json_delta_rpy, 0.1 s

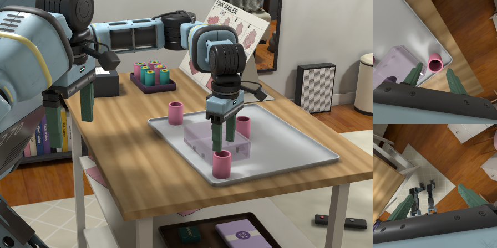R 360 -239 288, 0 0 -100, 0 -100 0, 110. L 536 204 96, 1 0 -100, -24 -97 0, 60. Base. Camera 806 -1110 698, -25 89 -38, 96 28 2

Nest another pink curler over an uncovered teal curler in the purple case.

{"left": {"position": {"x": -0.4, "y": -1.0, "z": -12.1}}}
